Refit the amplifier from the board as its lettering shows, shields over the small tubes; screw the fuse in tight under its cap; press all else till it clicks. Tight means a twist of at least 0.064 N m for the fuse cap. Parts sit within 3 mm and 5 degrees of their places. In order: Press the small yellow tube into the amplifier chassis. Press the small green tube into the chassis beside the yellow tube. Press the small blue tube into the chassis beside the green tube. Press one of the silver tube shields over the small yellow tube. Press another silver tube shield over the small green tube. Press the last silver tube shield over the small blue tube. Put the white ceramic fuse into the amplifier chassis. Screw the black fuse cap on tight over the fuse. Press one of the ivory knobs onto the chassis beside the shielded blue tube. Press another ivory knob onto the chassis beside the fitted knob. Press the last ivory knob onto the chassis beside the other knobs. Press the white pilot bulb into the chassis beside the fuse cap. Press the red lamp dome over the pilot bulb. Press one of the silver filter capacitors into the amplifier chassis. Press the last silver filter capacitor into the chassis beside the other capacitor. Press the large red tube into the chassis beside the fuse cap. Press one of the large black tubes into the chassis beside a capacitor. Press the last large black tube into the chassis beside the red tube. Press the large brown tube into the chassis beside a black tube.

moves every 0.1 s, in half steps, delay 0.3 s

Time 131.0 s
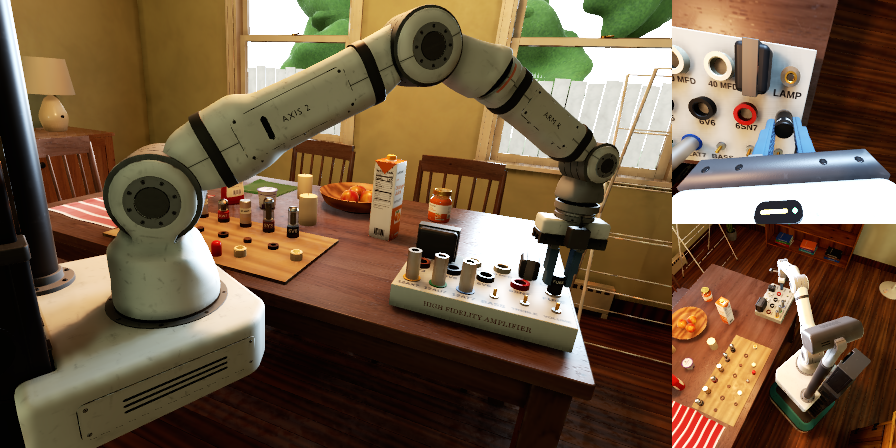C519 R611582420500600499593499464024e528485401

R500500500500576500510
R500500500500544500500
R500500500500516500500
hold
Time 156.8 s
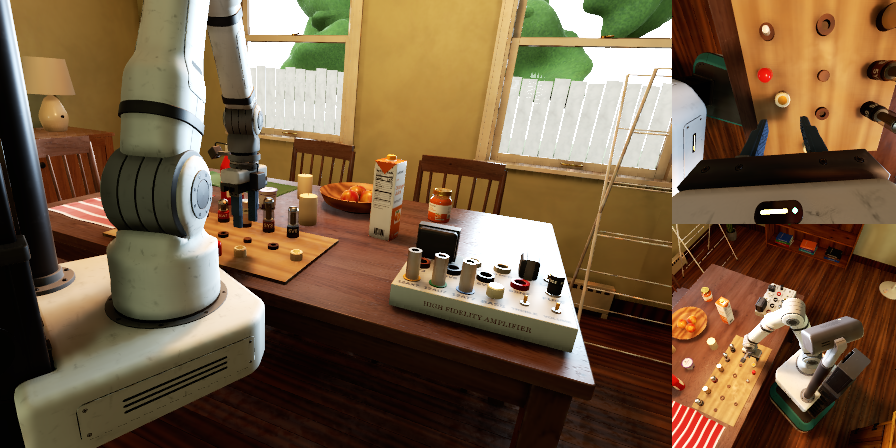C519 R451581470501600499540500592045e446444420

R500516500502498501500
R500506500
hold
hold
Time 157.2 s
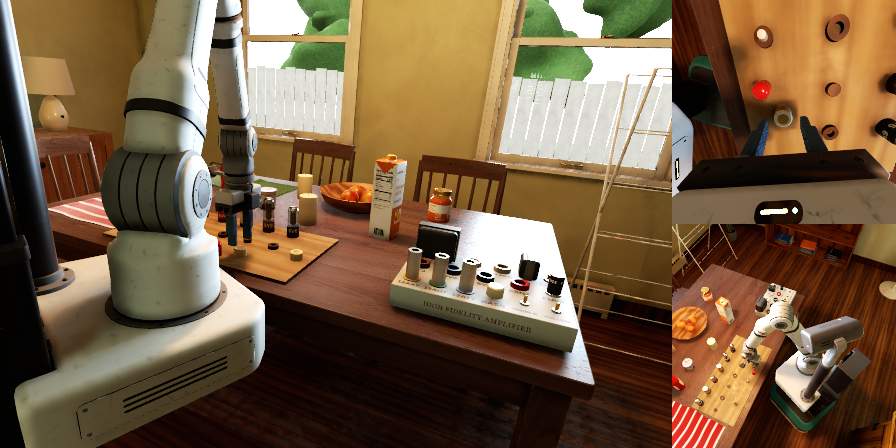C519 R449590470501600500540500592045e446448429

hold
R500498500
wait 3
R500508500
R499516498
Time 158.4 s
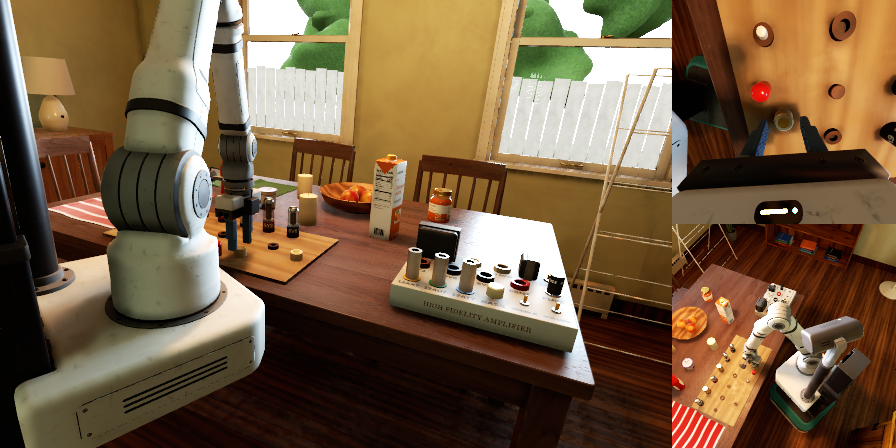C519 R449594470500600500540500592045e446450433

hold
hold
R500500500500500500460
R500500500500500500460
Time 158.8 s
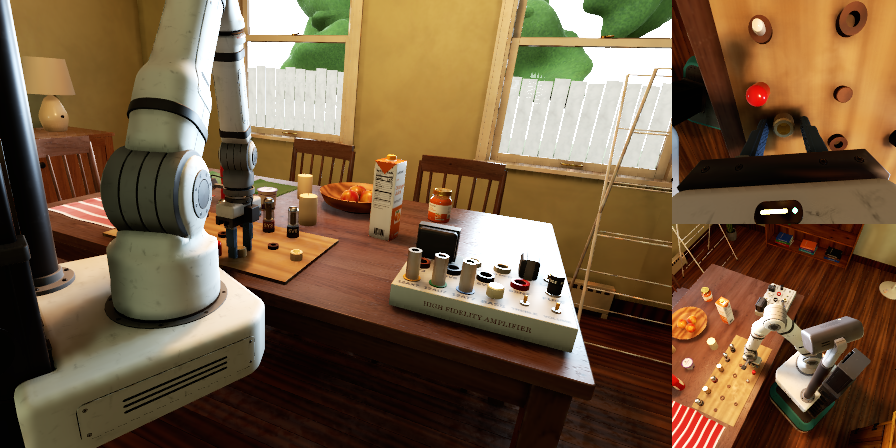C519 R449597470500600500540500592045e447452435

R500500500500500500460
R500498500500500500460
hold
hold
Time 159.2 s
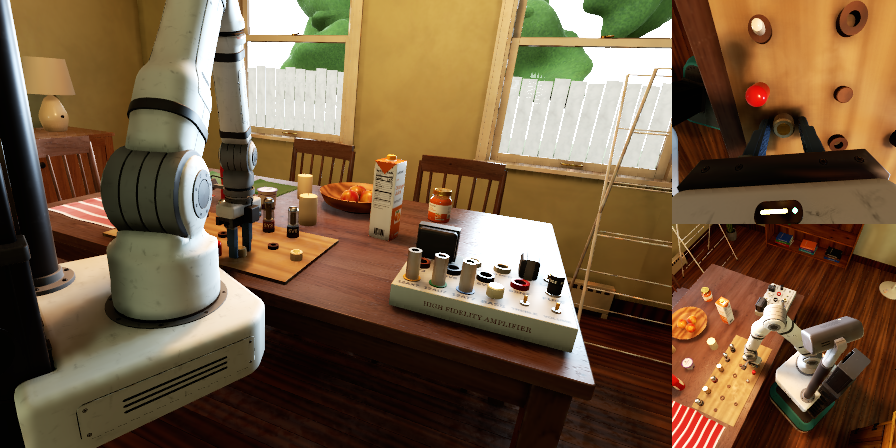C519 R449597470500600500540500592031e447452436

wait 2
R500484500
R501464498
R512438495
R525422490
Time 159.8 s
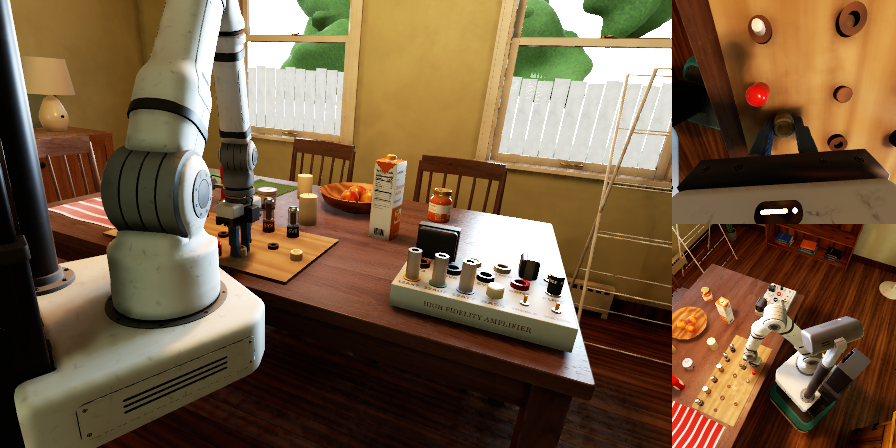C519 R449597470500600500540500592029e446451434

R550420484
R570430477
R586446471
R593460468
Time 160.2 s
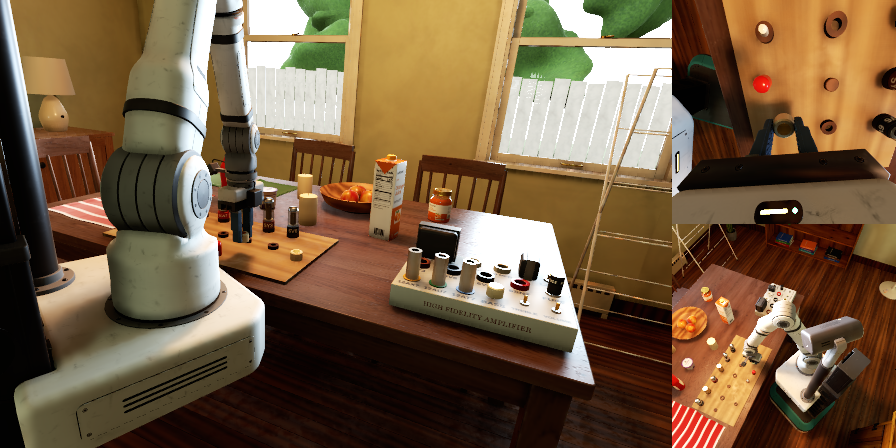C519 R453583469500600501540499592029e448443419

R597470467
R600478466
R602484465
R602486465
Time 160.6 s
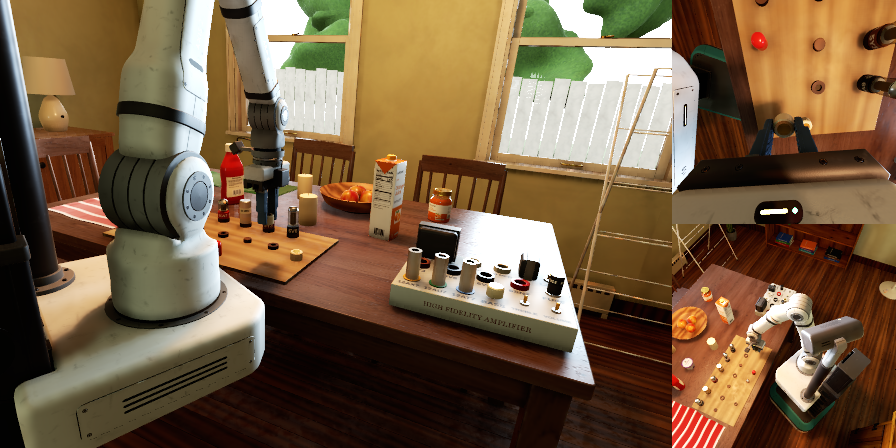C519 R471572462500600501540499592029e453440407

R603490463
R603494463
R603498463
R601500460
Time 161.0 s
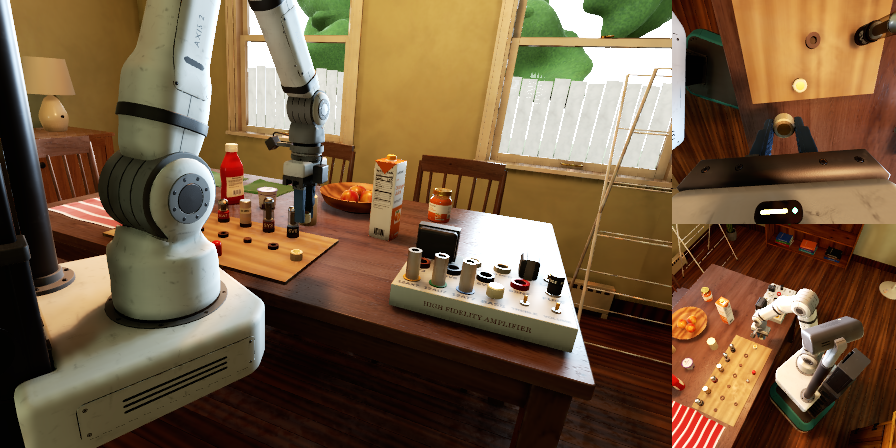C519 R493568455500600500540500592029e459439403

R602500458
R602500458
R602502458
R602502458
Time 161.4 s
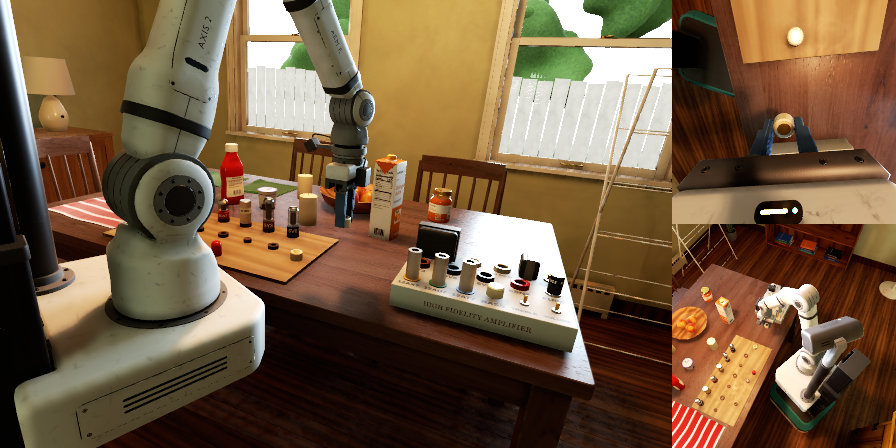C519 R514567446500600500540500592029e468441403

R600502458
R600502456
R600502456
R600502456
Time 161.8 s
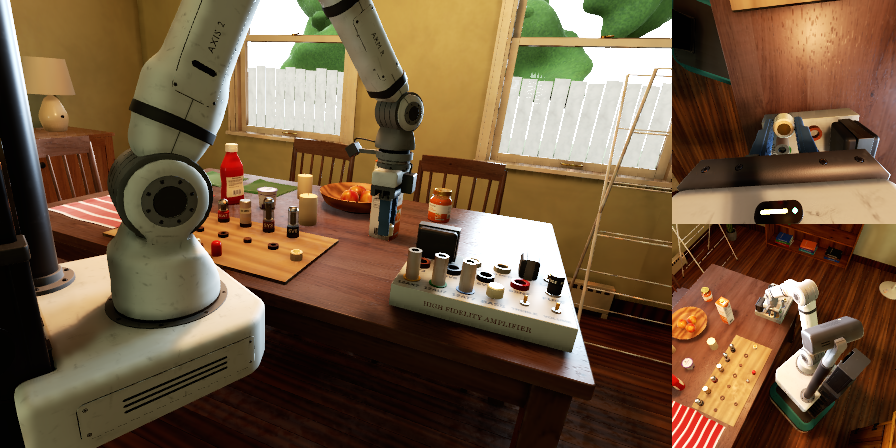C519 R535567437500600500540500592029e479445402

R599502453
R597502453
R597502453
R597504453
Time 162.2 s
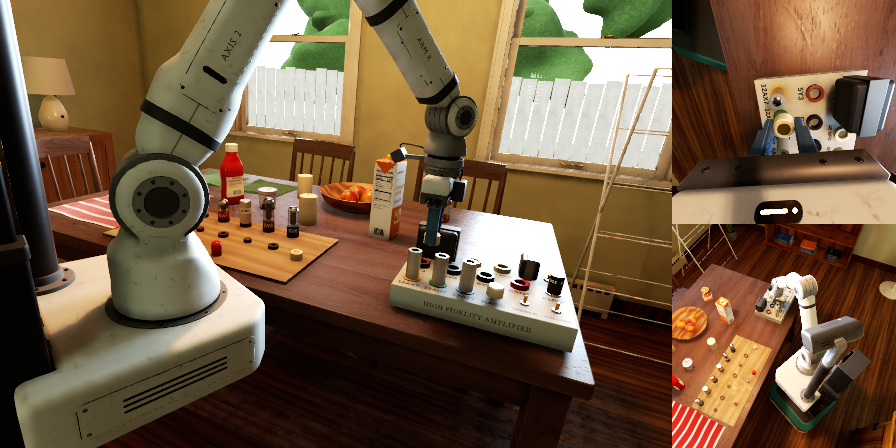C519 R556567427500600500540500592029e492450400

R597510453
R590518455
R574530463
R555540473
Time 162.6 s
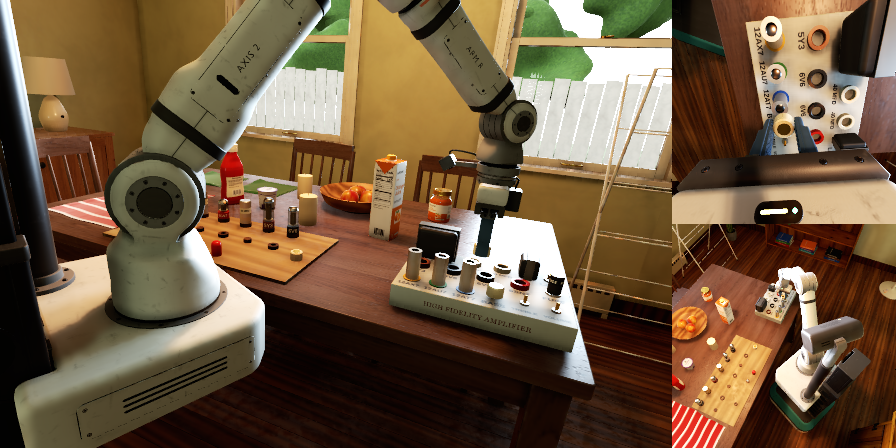C519 R577568417500600500540500592029e505458397

R528538487
R509530496
R500516500
hold
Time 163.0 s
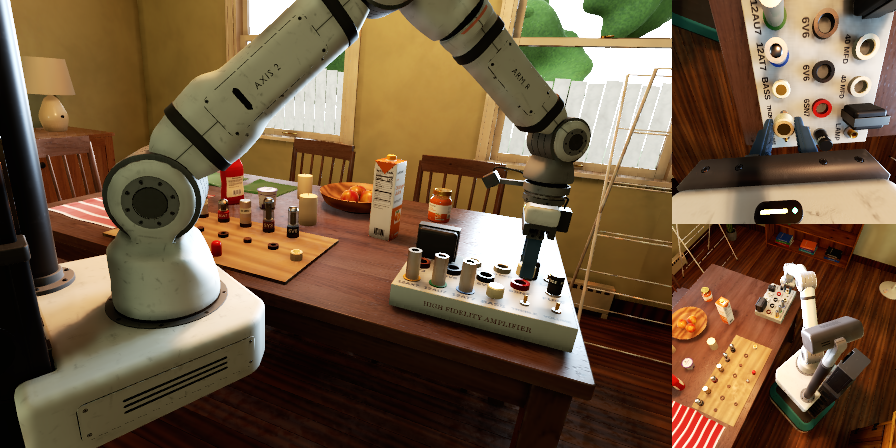C519 R592575410500600500540500592029e515467395

hold
hold
hold
hold
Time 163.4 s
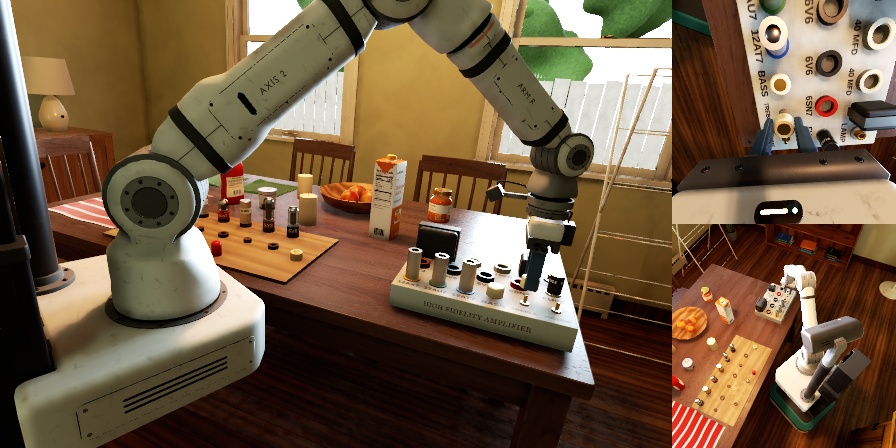C519 R592578409501600500540500592029e516468395

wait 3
R498506499
R498514499
R498518499
R498518499
R500516500
R500514500
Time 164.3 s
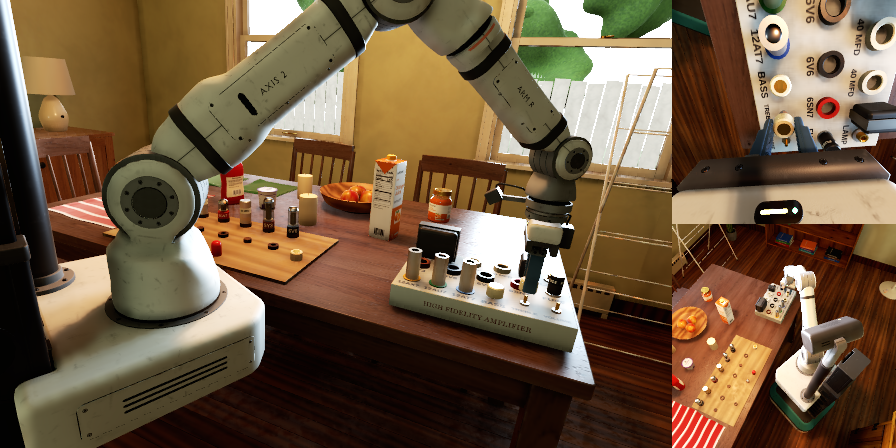C519 R592580409501600500540500592029e516468395

R500514500
R498516499
R500518500
R500518500
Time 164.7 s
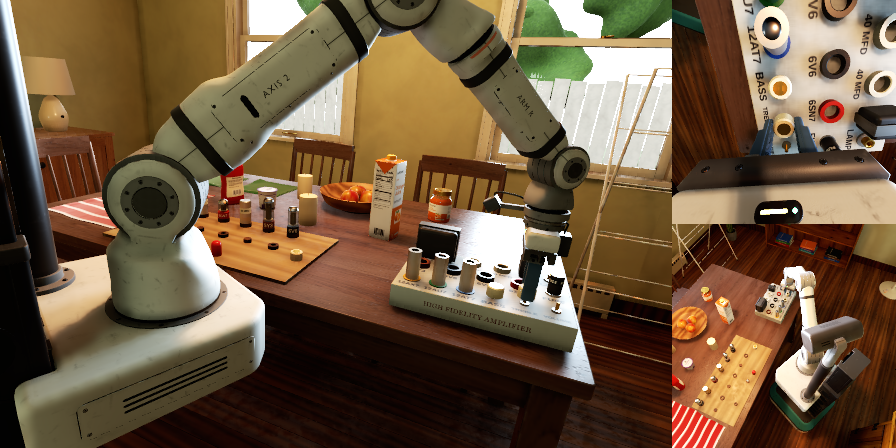C519 R592584409501600499540500592029e518470396

R500518500
R500524500
hold
hold
